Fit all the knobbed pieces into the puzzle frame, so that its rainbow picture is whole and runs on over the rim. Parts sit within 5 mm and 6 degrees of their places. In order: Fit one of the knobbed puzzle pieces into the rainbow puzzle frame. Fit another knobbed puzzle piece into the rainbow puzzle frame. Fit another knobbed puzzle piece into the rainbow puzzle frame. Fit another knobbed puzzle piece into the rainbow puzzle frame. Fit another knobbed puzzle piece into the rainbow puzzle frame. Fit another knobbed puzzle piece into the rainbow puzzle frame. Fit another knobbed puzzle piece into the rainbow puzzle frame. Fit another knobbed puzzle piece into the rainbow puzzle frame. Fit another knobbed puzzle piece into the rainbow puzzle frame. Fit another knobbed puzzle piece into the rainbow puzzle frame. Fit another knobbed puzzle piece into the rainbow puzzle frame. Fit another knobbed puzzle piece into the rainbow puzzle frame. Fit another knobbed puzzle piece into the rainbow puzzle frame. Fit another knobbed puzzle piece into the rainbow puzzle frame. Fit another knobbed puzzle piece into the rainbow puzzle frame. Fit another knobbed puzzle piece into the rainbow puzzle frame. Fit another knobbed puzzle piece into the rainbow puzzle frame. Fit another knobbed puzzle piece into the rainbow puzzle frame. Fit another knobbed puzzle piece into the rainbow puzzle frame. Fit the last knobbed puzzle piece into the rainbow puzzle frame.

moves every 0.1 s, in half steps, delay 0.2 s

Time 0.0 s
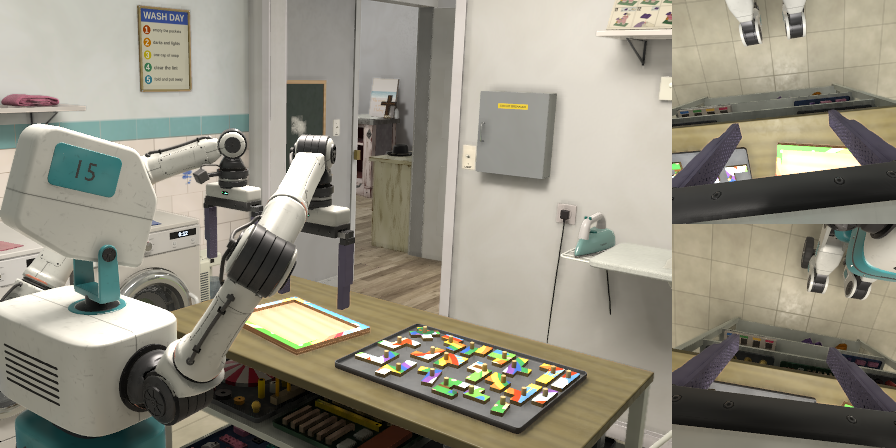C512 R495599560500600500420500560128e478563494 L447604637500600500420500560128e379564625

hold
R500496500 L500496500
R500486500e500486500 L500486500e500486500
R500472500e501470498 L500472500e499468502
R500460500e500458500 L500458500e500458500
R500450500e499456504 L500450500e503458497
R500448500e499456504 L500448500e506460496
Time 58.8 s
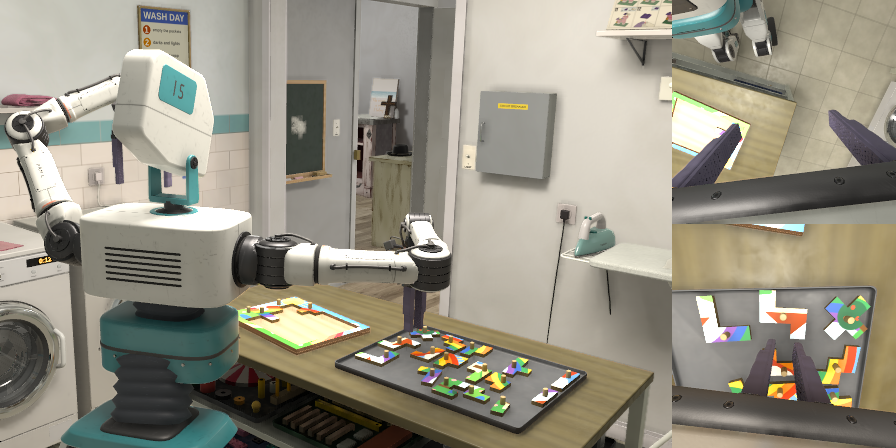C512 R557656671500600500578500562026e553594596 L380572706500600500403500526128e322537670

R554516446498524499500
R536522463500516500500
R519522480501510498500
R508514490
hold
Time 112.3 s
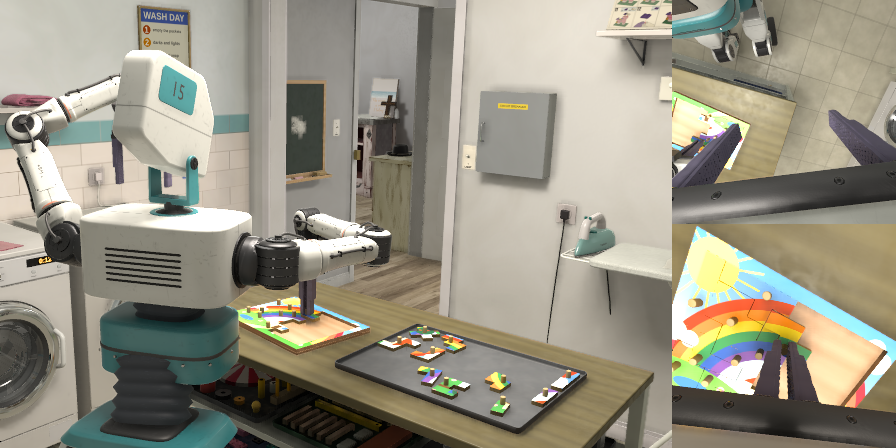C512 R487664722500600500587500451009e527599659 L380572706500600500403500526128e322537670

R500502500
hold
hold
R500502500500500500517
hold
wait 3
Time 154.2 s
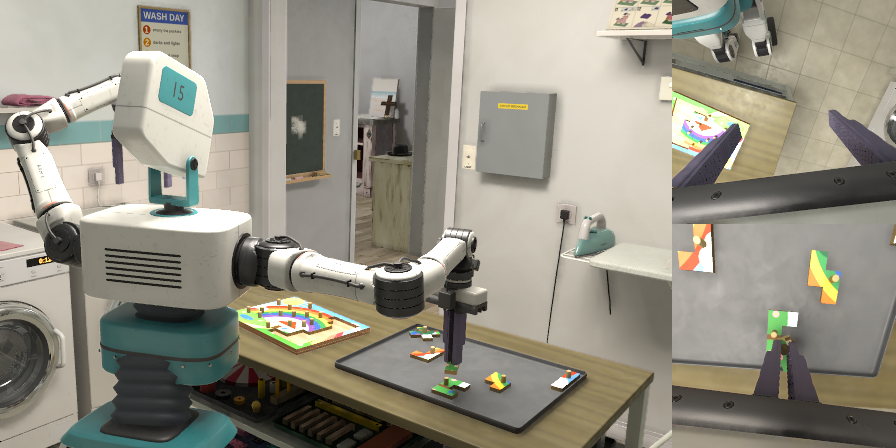C512 R568652616501600500574499433010e533591550 L379572706500600500403500526128e322537670

R415502567499476502500
R415500567501476503500
R415500567501476503500
R414500564502476501500
R414500564502476501500
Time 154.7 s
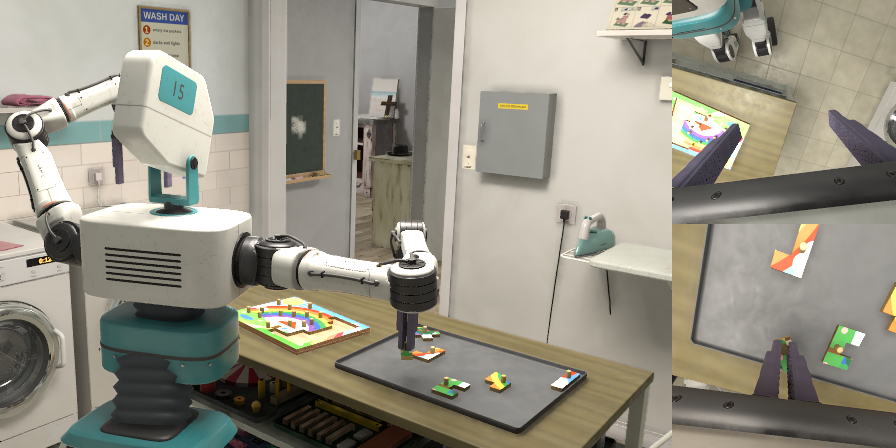C512 R544652635500600500587499451010e540591559 L380572706500600500403500526128e322536670

R415500567501476503500
R415500567499476502500
R416500565500478500500
R416500565502478501500
R416500565502476501500e510506620
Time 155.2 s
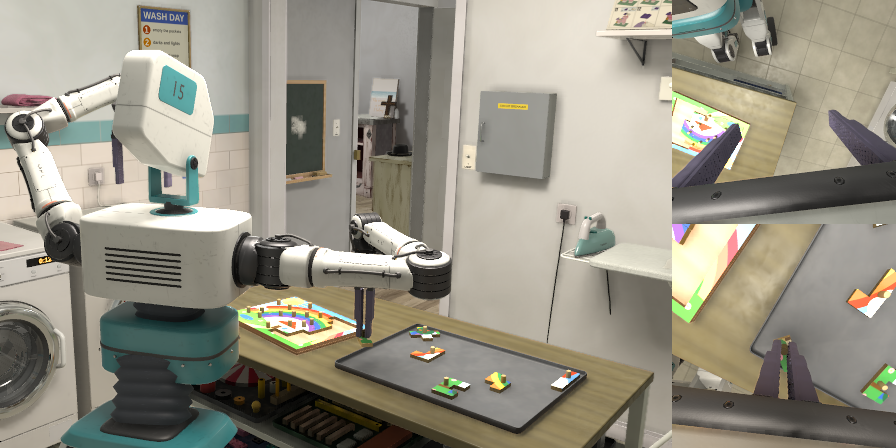C512 R521652653501600499596499473010e550593582 L380572706500600500403500526128e322536670

R415500567501476503500e500502623
R415500567501476503500e485504623
R416500565500476500500e477502622
R413500566502476501500
R413500566502476501500
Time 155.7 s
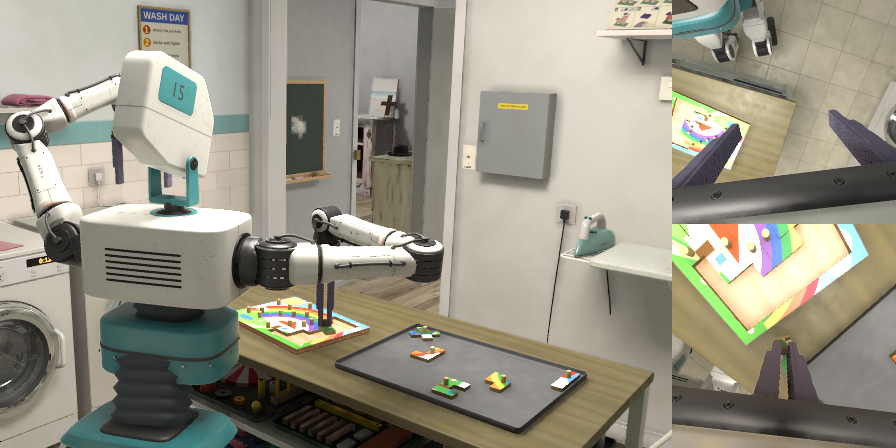C512 R497652671500600499600500495010e551595616 L380572706500600500403500526128e322537670

R416502565502476501500
R417506566502476501500
R425510558501478503500
R436516547501482503500
R456522534502488501500
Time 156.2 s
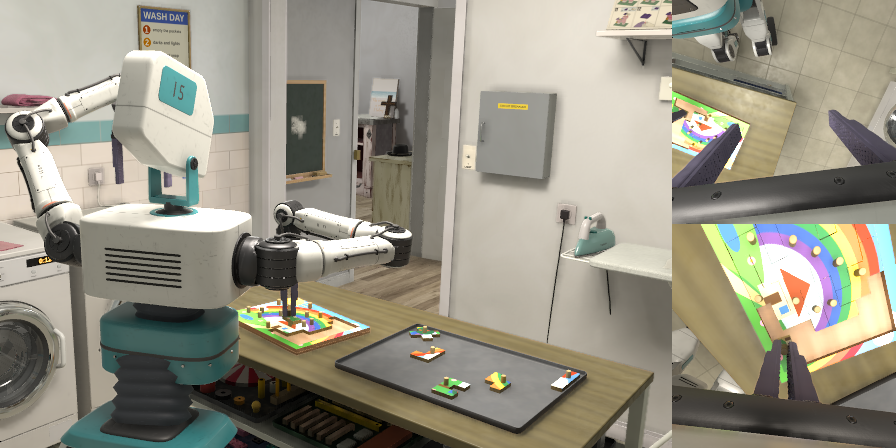C512 R474653689501600499598499518010e538595647 L380572706500600500403500526128e322537670

R475524520502494501500
R490514509
hold
hold
hold
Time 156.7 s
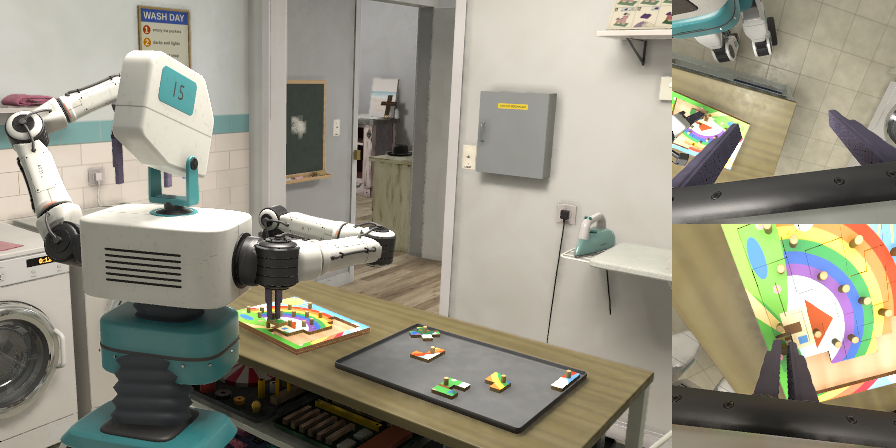C512 R465658696500600500597500525010e529598657 L380572706500600500403500526128e322537670

R503518499
R503536497
R503534497
R501524498
R500516500
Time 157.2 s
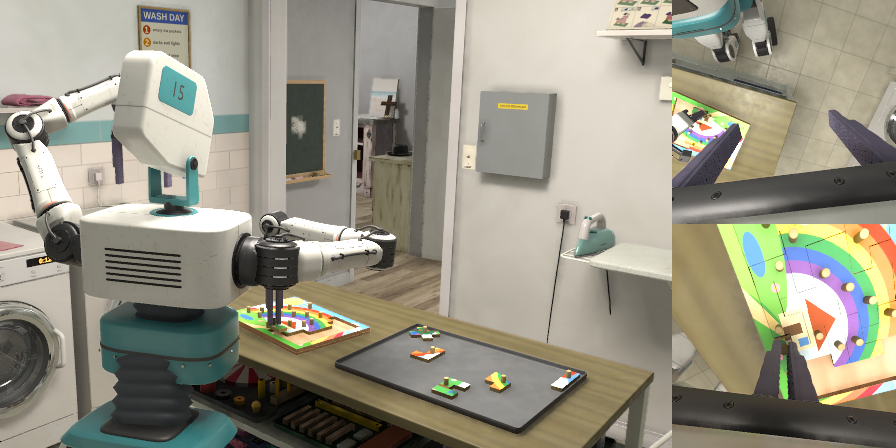C512 R466662695500600500597500525010e530600656 L380572706500600500403500526128e322537670

R499514502
R499508502
hold
hold
R500502500500498500516
hold
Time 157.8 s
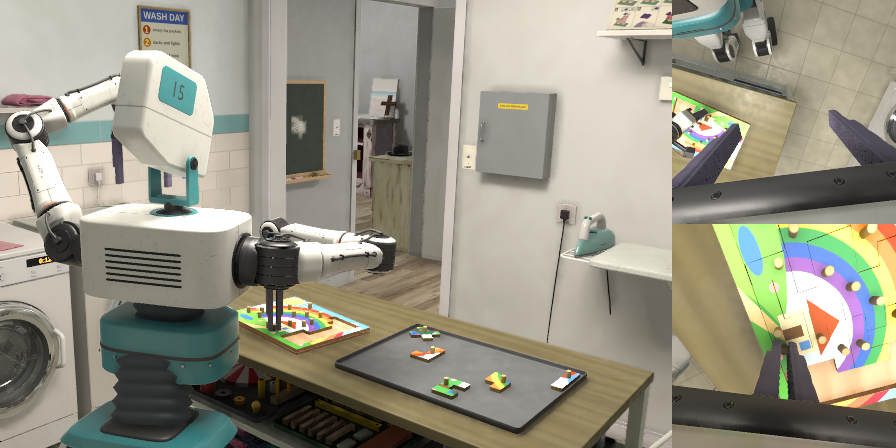C512 R466666695500600500597500525010e530602656 L380572706500600500403500526128e322537670

R500502500500500500500
hold
hold
hold
R500486500
R503462499
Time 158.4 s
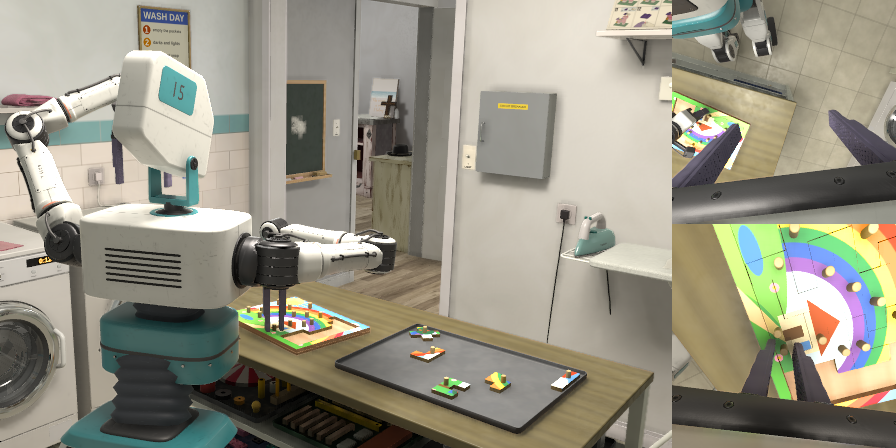C512 R466666695500600500597500526026e530602656 L380572706500600500403500526128e322537670

R523452490503508499500e520472482
R558456478504520500500e545474451
R585470470504528501500e560480427
R596484465504530501500
R598492464504530500500
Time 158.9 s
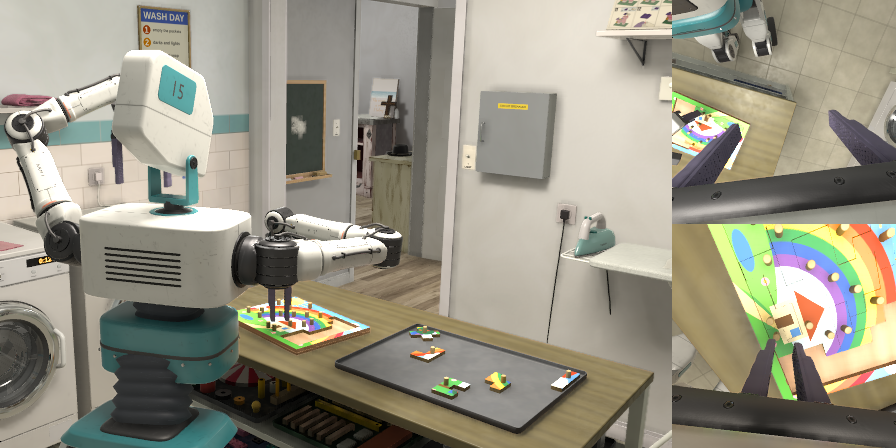C512 R474656692500600503599500516026e538596646 L379572706500600500403500526128e322537670

R598496464504532500500
R598500464504532500500
R598500466505532498500
R598500466505532498500
R598500464503532497500
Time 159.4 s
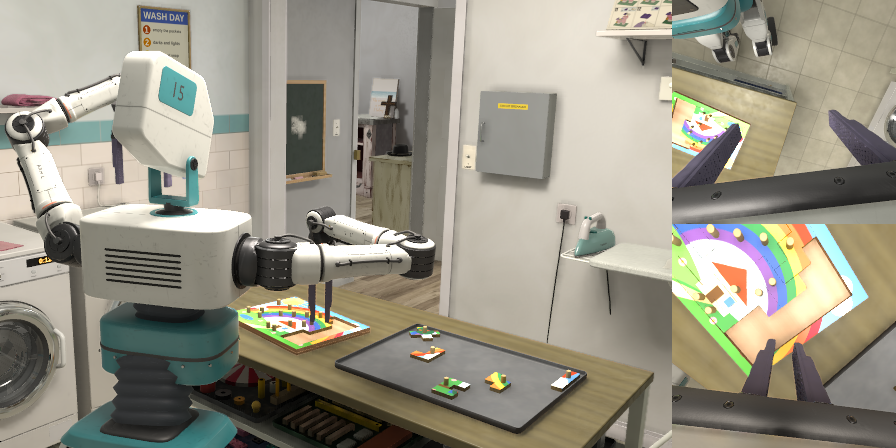C512 R499655683500600507599501489026e549596624 L380572706500600500403500526128e322537670

R600500465503530497500
R600500465505530498500
R598500464505532498500
R600500465504532495500
R601500463504532495500
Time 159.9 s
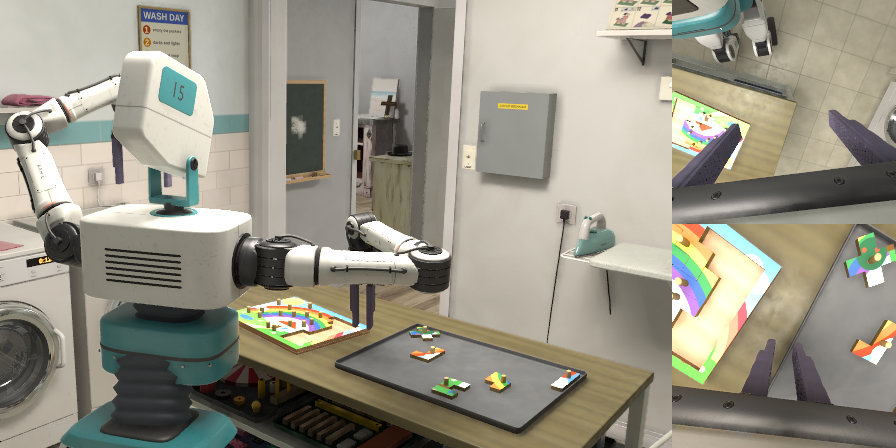C512 R526655674504599511592500460026e553595597 L380572706500600500403500526128e322537670

R601500463504532495500
R600500465504532495500
R600500465504532495500
R600500465504532495500
R599500462504532495500
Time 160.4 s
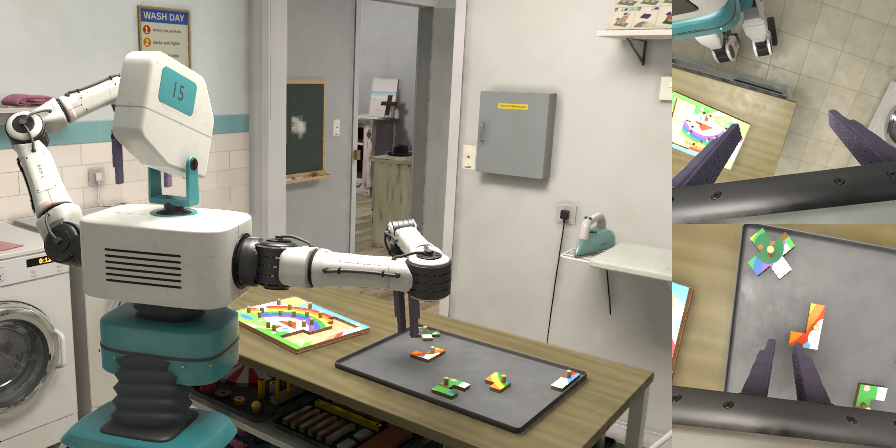C512 R554655664511598513575500434026e550593580 L380572706500600500403500526128e322537670

R599500462502532494500e494504483 Le499500502
R601498463502532494500
R602498466503532493500
R601502463503532493500
R601500463503532493500
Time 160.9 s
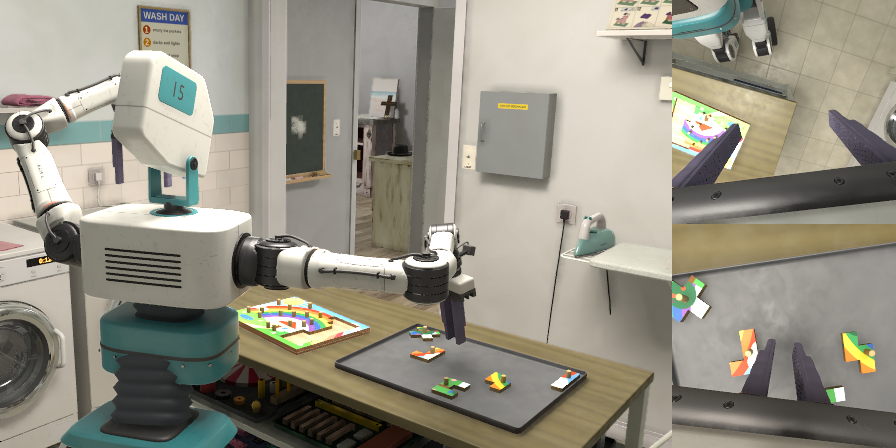C512 R582655654519598512552500414026e548592574 L380572706500600500403500526128e322537670

R601500463500532494500
R600498465500532494500
R600500465501532492500
R600502465501532492500
R600502465501532492500
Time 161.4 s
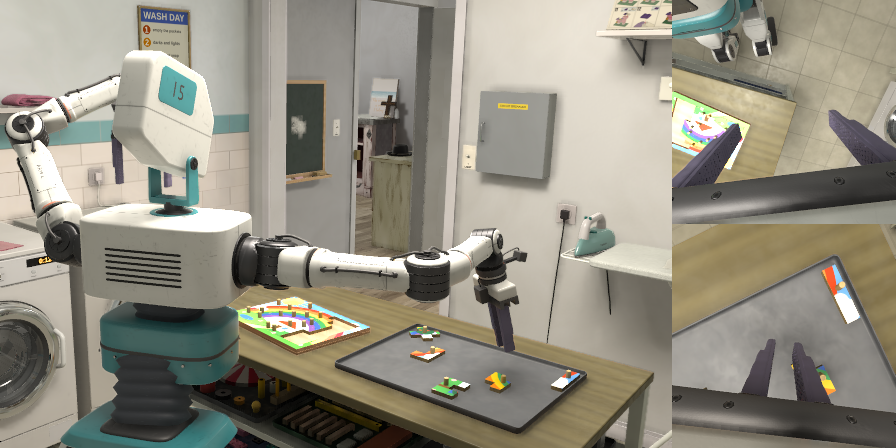C512 R610655643526596506523500403026e549592577 L380572706500600500403500526128e322537670

R595506467499530491500
R585512472499526493500
R562518480500520496500
R539522488500514496500
R521520496
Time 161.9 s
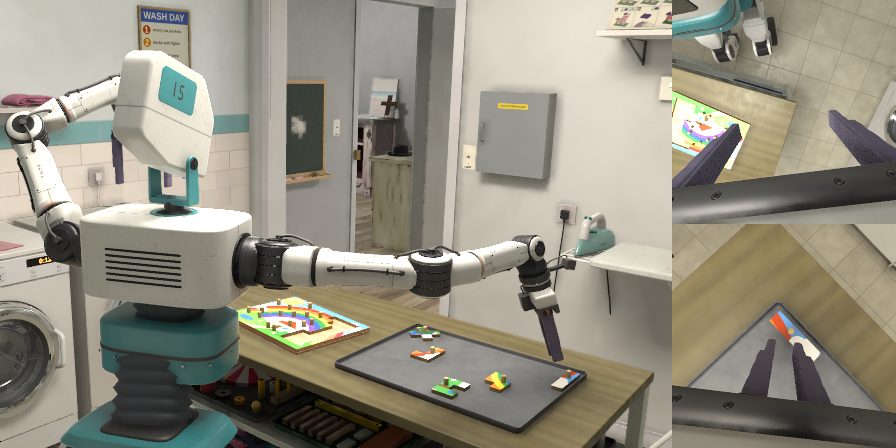C512 R636656633532595498494500400026e552595592 L380572706500600500403500526128e322537670

R509510499
hold
hold
R500516500
R500530500
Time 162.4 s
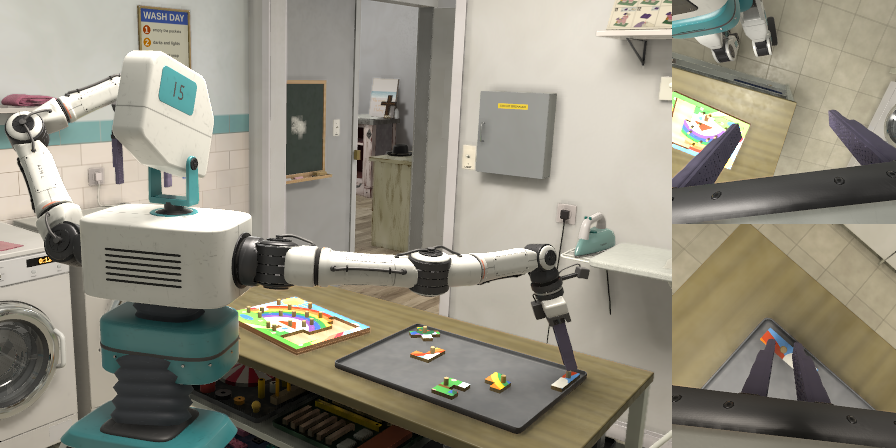C512 R642660631534594496488500401026e553596599 L380572706500600500403500526128e322537670

R500528500
R499516502
R500506500
hold
hold
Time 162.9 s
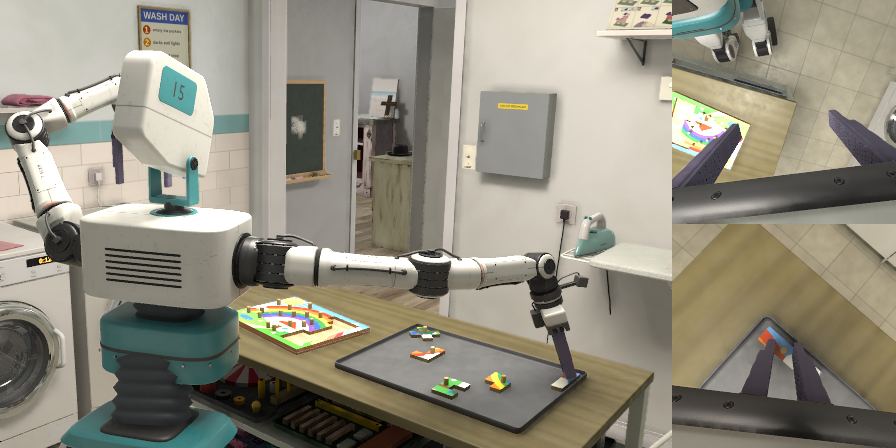C512 R642665631534594496488500401026e553598599 L380572706500600500403500526128e322537670

R500500500500500500474
hold
hold
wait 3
R500496500
R500474500
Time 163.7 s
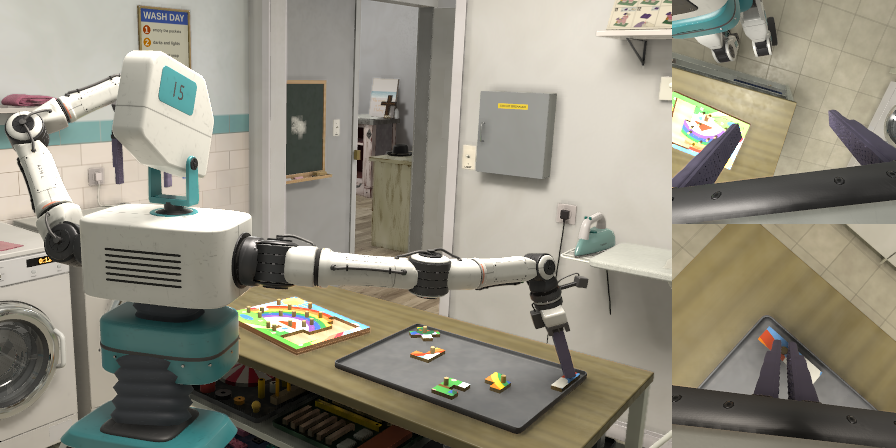C512 R642666631534594496488500401009e553598599 L380572706500600500403500526128e322537670

R494450504
R471440519500492500500
R444444538500482500500
R422462548500476500500
R410482557500472500500
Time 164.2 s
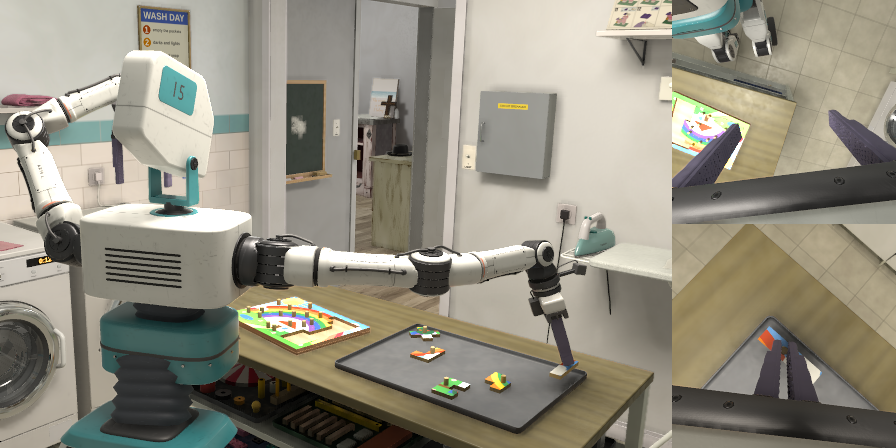C512 R639657633534594497491500400009e553595595 L380572706500600500403500526128e322537670

R406494561499472502500
R404500563500472504500
R404502563501470503500
R404502563499470502500
R404502563499470502500
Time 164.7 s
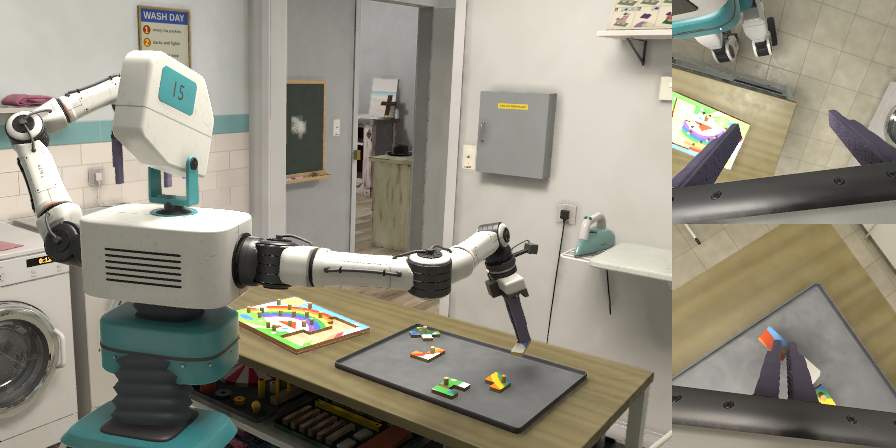C512 R616651648535594505515500401009e550593583 L380572706500600500403500526128e322537670

R406502563501470503500
R406502561501470503500
R404502561499470502500
R406502561499472502500
R406502561499472502500
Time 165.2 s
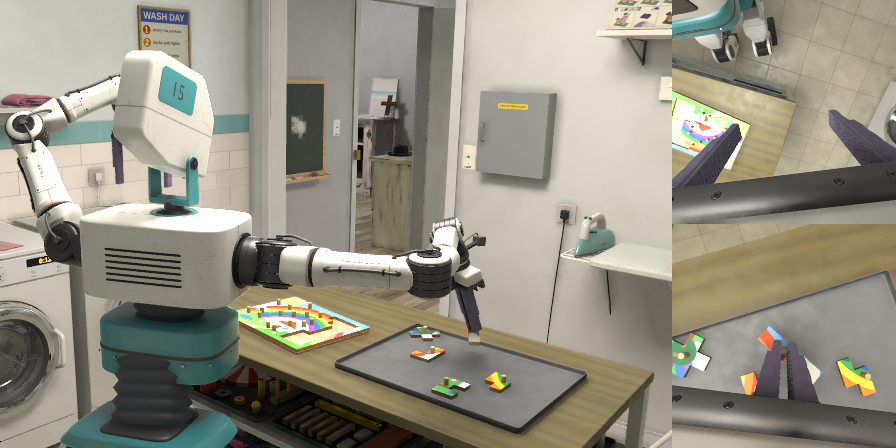C512 R590651665532594515543500410009e550593583 L380572706500600500403500526128e322537670

R406502561501470503500
R406500561502470501500e506500543 Le500500500
R406500561500472500500
R404498563500470500500
R403502560499470502500
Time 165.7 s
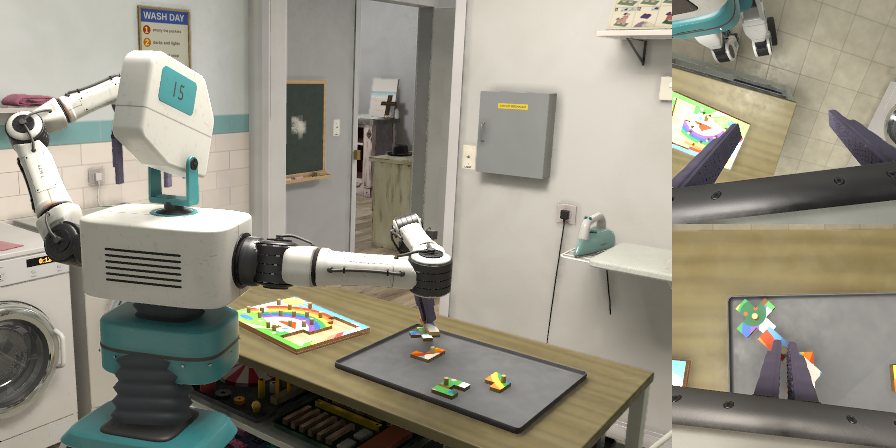C512 R564651682526594522566500425009e552594592 L380572706500600500403500526128e322537670

R406500561501470503500
R406500561502470501500
R406500561500472500500
R406502561500472500500e486502578
R407504560500472500500e483500575
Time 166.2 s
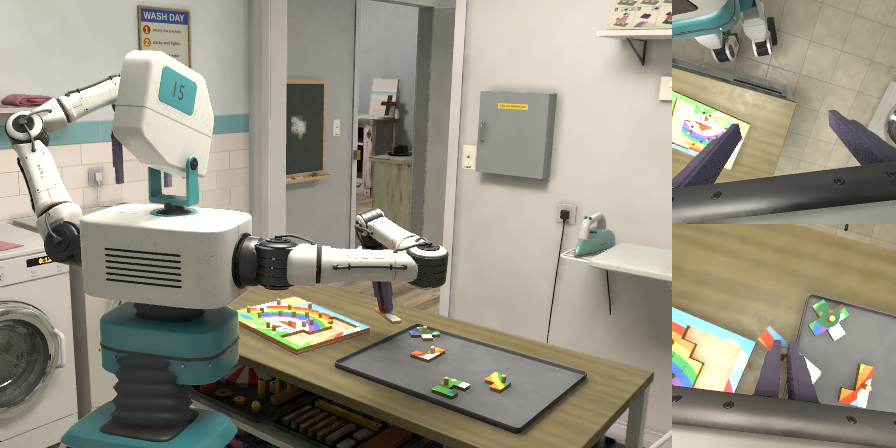C512 R537651699519594529584500446009e552596610 L380572706500600500403500526128e322537670

R416510553502474501500e479504567
R430516545502478501500e484506552
R453522531501484503500 Le501500496
R474522517500490500500
R488514508
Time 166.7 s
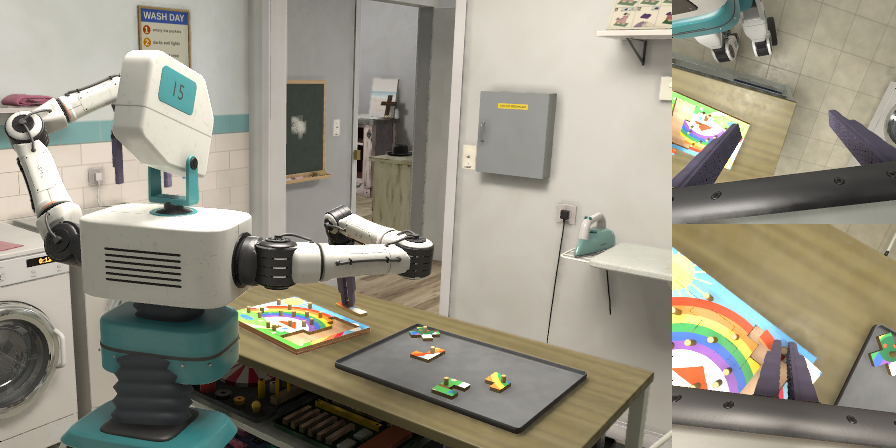C512 R514653714511594532595499468009e547596630 L379572706500600500403500526128e322537670

hold
hold
hold
R500516500
R500532500
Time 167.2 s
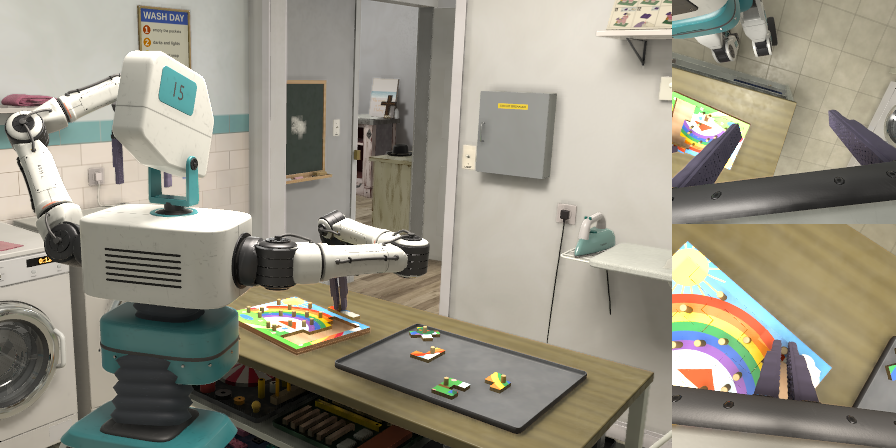C512 R510657717510594533596499472009e546597633 L380572706500600500403500526128e322537670

R500534500
R500524500
R500516500
R500512500
R500508500
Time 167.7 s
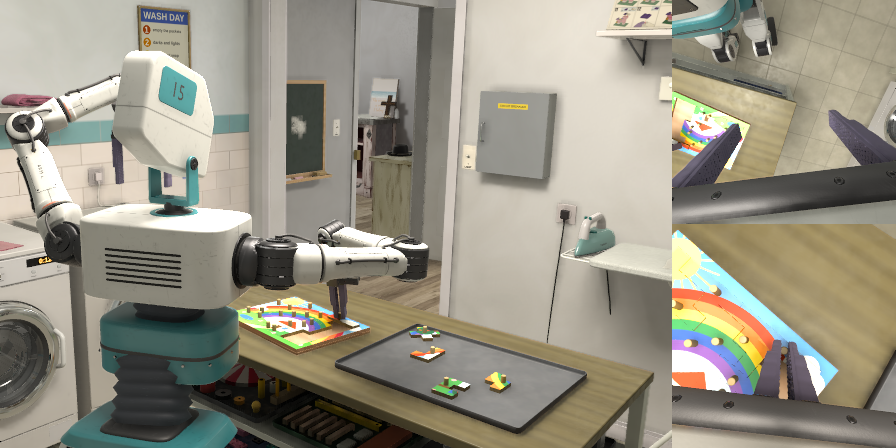C512 R510663717510594533596499472009e546599633 L380572706500600500403500526128e322537670

hold
hold
R500500500500500500517
hold
hold
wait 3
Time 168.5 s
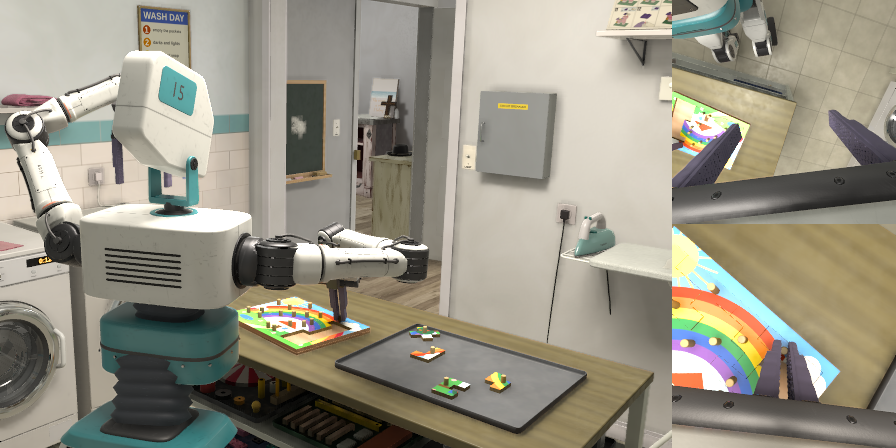C512 R510665717510594533596499472014e546600633 L380572706500600500403500526128e322537670

R501488498
R501466498
R517454483497500503500
R545458458492500503500
R565470440490502504500
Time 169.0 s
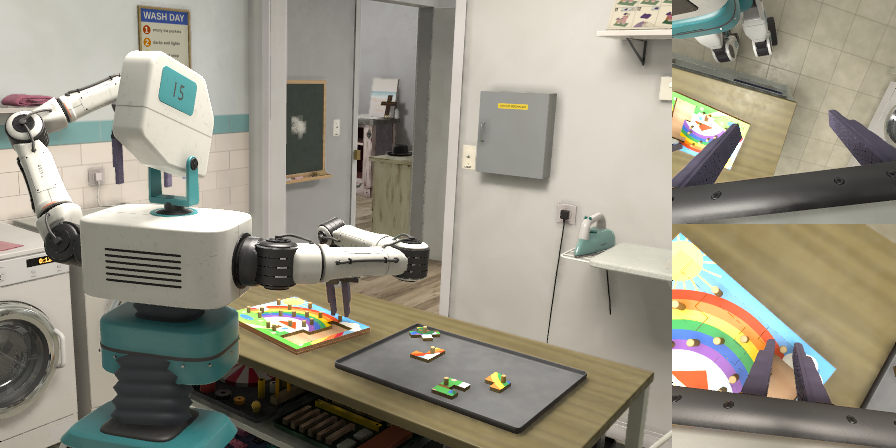C512 R510660716510594533596500473026e546599632 L379572706500600500403500526128e322537670

R573484432488502504500
R575494431486500503500
R575500431486500503500
R575504431486500503500
R575502431488500504500
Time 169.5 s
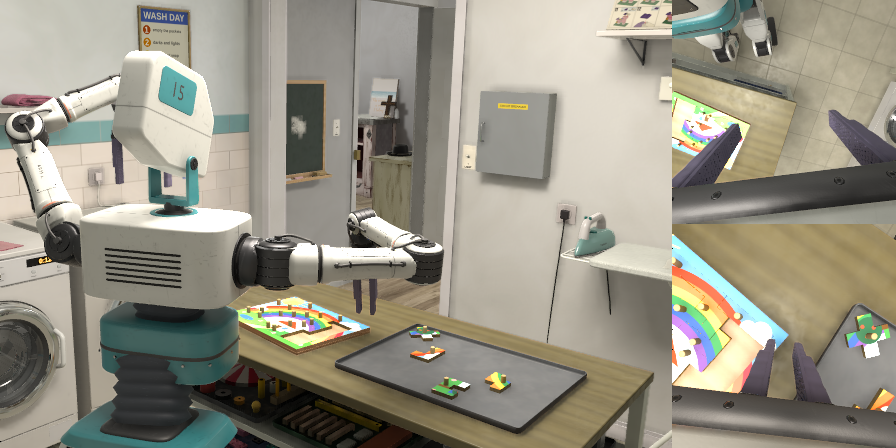C512 R529654699507597522596500472026e551596616 L379572706500600500403500526128e322537670

R574502428488502504500
R574504428486502503500
R575506431486500503500
R575506431486500503500
R570510433488502504500
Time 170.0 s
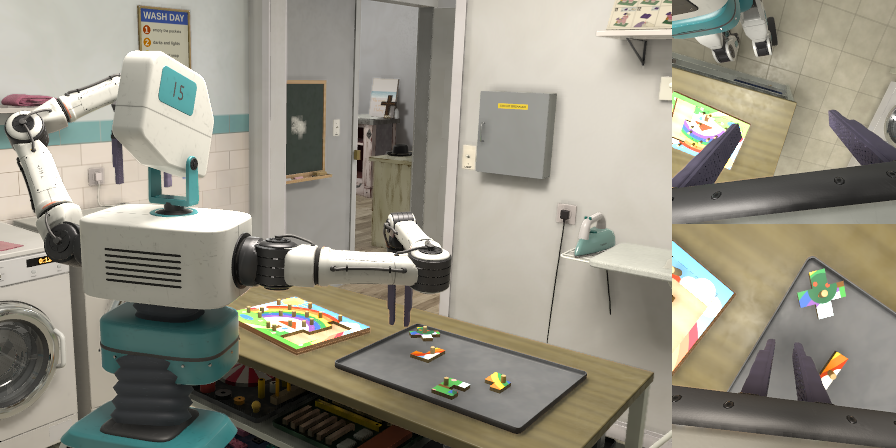C512 R549655680503599511596500471026e553595599 L380572706500600500403500526128e322537670

R562516443488502502500
R546520456491500501500
R528524473496500500500
R516520487
R506510496498500499500
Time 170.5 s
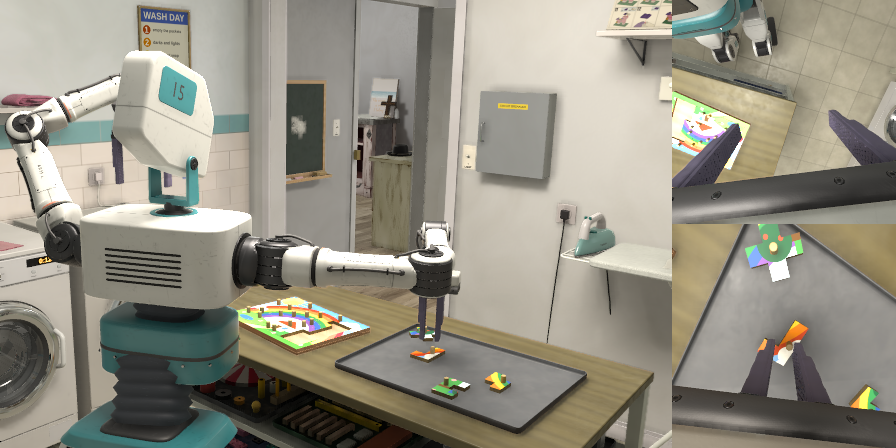C512 R566659664500600501596500471026e552594590 L380572706500600500403500526128e322537670

hold
hold
hold
R498516499
R498530499
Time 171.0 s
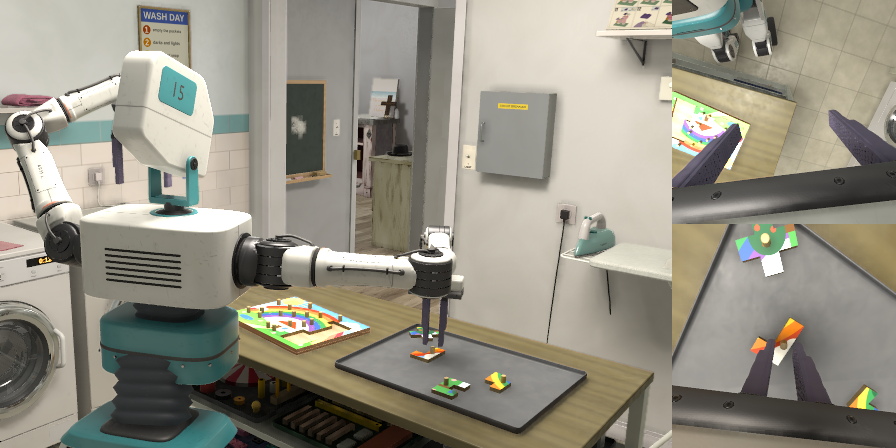C512 R567661663500600500596500471026e552595590 L380572706500600500403500526128e322537670

R501528498
R501516498
R500506500
hold
R500500500500500500474
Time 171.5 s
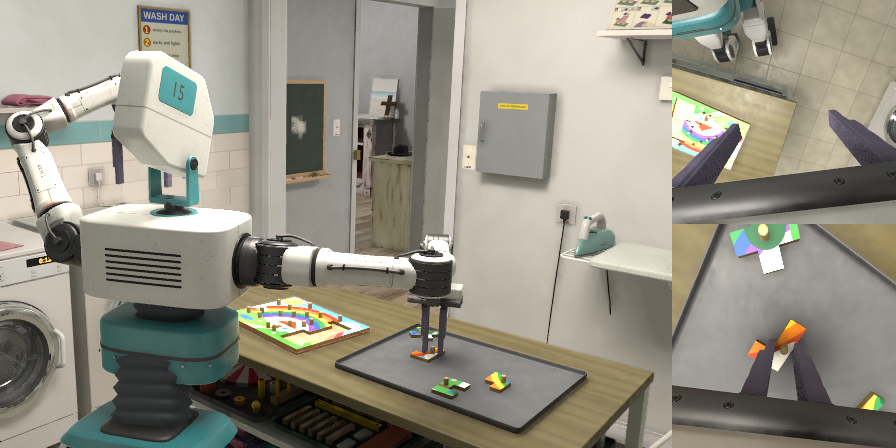C512 R567666663500600500596500471026e552595589 L380572706500600500403500526128e322537670

hold
hold
hold
hold
hold
R500496500
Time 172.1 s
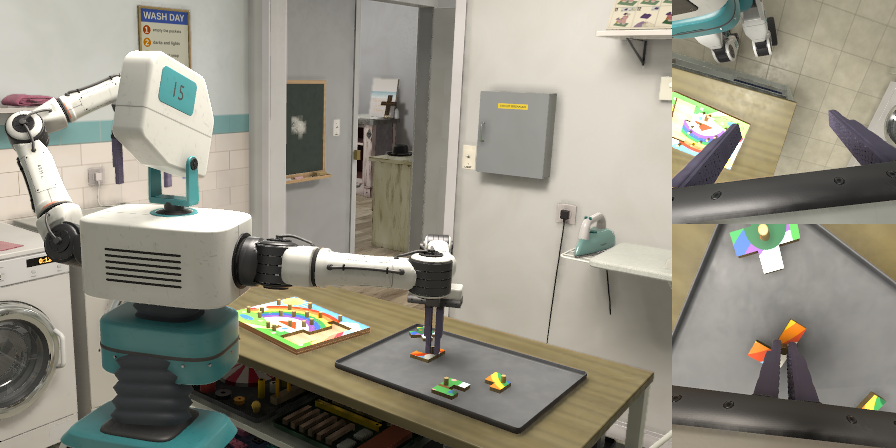C512 R567666663500600500596500471010e552595589 L380572706500600500403500526128e322537670

R500474500
R497450503500498500500
R481440514500488500500
R464444526499476502500
R454460535497468501500
R448482539498464499500
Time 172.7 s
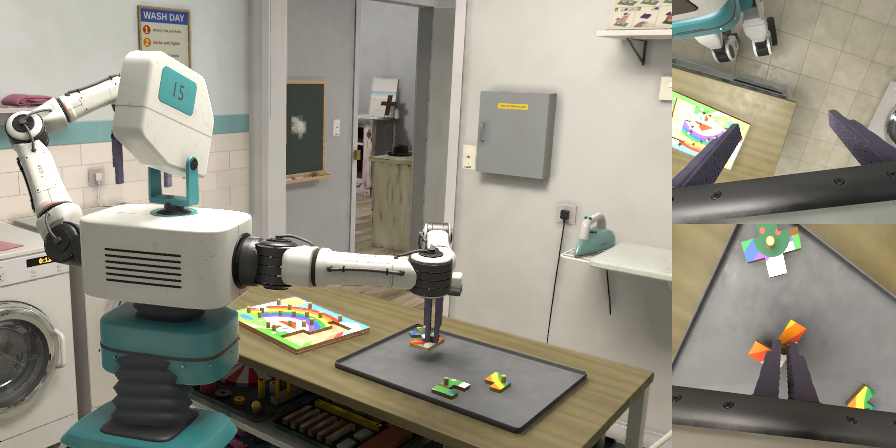C512 R565658664500600501597500475010e552594590 L380572706500600500403500526128e322537670

R447494541500462500500e503496536
R447498541502462501500e503496536
R447500541502462501500e501500539
R446502539500464500500e502504544
R448500539499464502500e499500545
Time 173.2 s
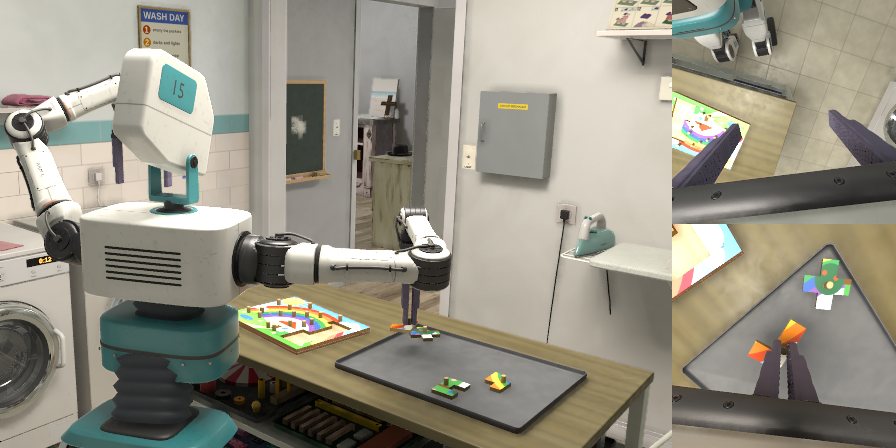C512 R551652675500600500600500508010e553594600 L380572706500600500403500526128e322536670

R448500539499462502500
R448500539502462501500
R447500541502464501500
R447500541500464500500
R448500539500462500500
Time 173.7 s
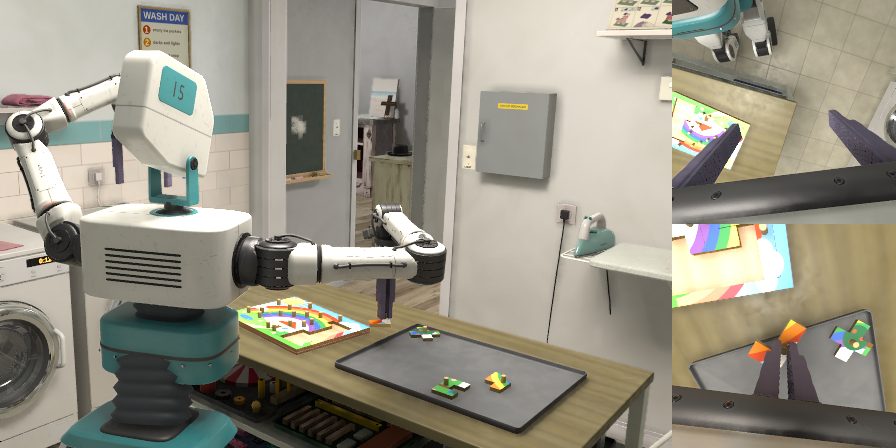C512 R536652686500600500590500543010e552595613 L380572706500600500403500526128e322536670

R448500539502462501500
R448500539502464501500
R448502539500464500500
R448506539500464500500
R452510534500466500500
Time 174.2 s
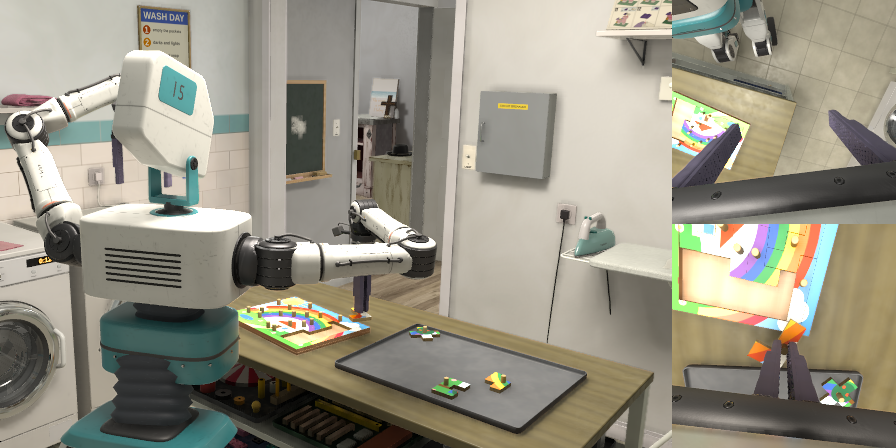C512 R522652697500600500570500572010e548595627 L380572706500600500403500526128e322536670

R460514529500472500500
R472522521502480501500
R483526515502488501500
R491516505
R497504501
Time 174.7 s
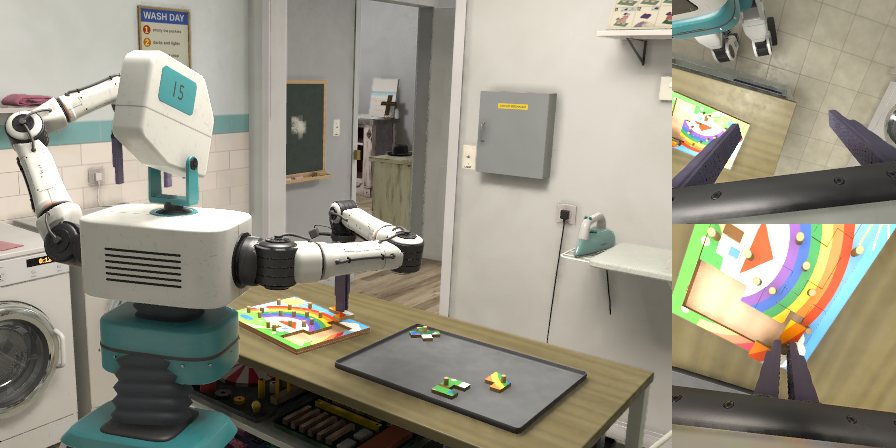C512 R510655706500600500546500589010e543597639 L379572706500600500403500526128e322536670

R500500500500500500500
hold
R502502501
R502518501
R503532499e501506498
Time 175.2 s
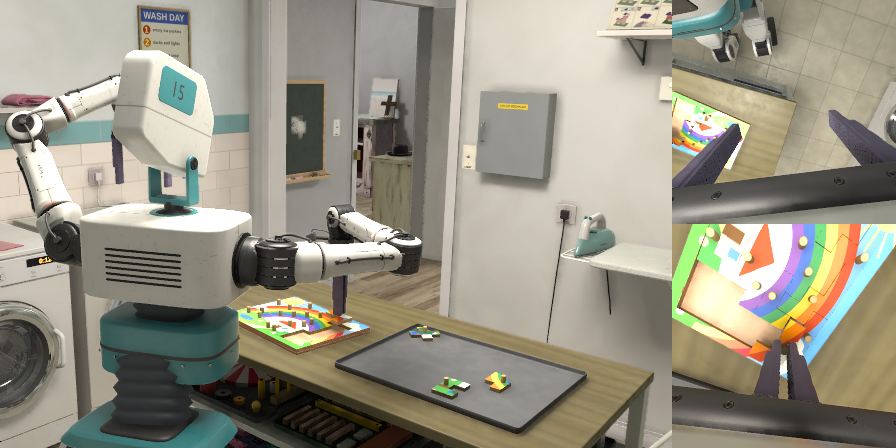C512 R509658706500600500544500590010e543598639 L380572706500600500403500526128e322536670

R503532499e501506496
R502522501e501504498
R500516500
R500512500
R500508500
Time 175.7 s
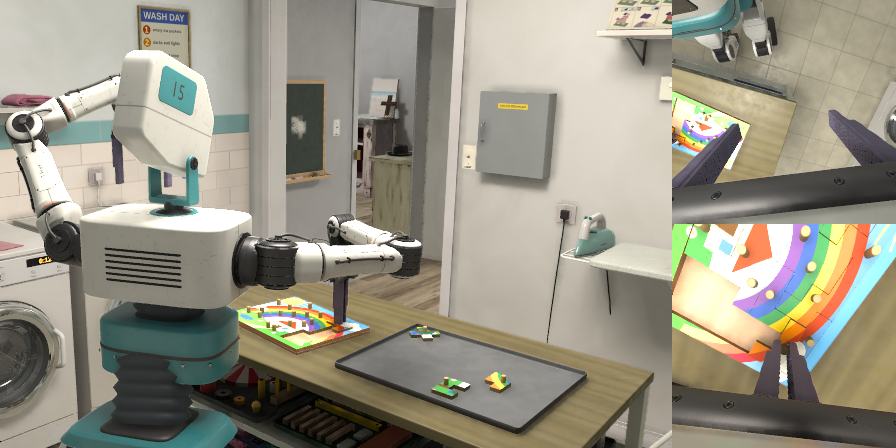C512 R509664706500600500544500590010e543599639 L380572706500600500403500526128e322536670

hold
hold
R500502500500500500516
hold
hold
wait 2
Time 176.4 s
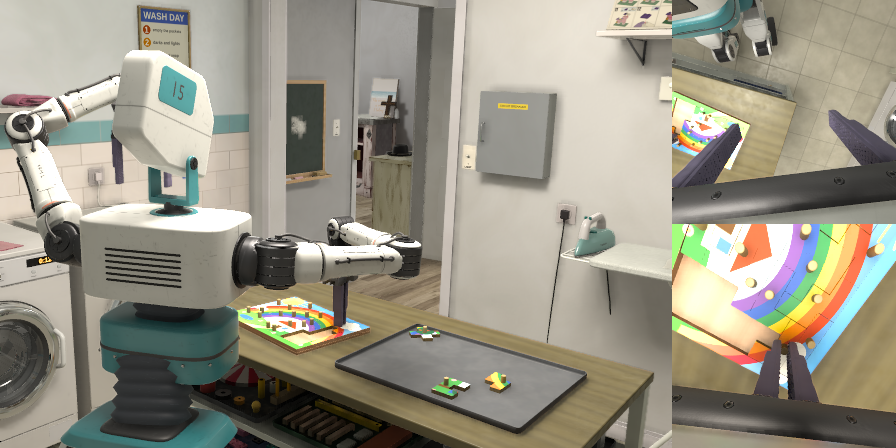C512 R509666706500600500544500590010e543600639 L379572706500600500403500526128e322536670

hold
R502486501
R504462500
R527452496
R564456491
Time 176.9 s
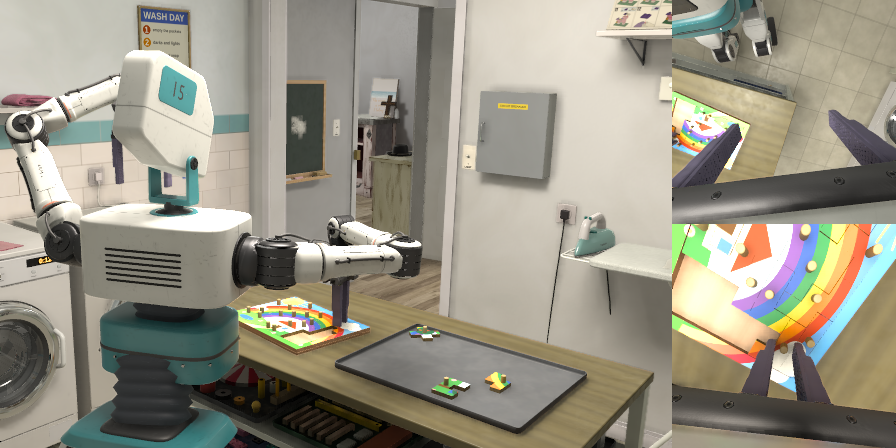C512 R510664706500600500544500590026e543600639 L380572706500600500403500526128e322536670

R591470489
R602484487
R605496486
R605500486498502499500
R605502486
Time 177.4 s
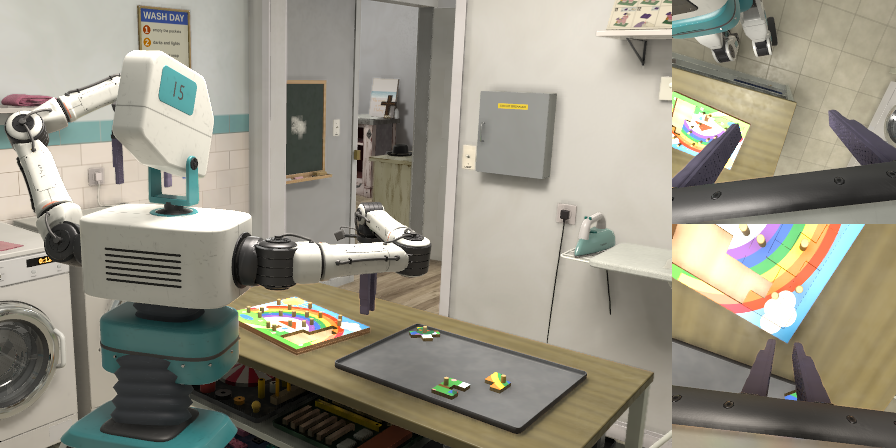C512 R531655704499600500544500590026e547596632 L380572706500600500403500526128e322536670

R604506488
R598510488
R586514489
R566518492
R541524495
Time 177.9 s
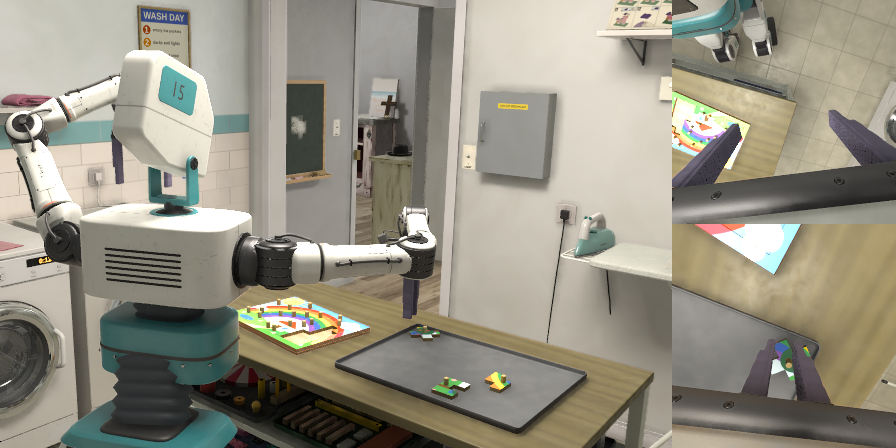C512 R558657700499600499545501589026e549596627 L380572706500600500403500526128e322536670

R520520497
R508510501501502498500
R502502501
hold
hold
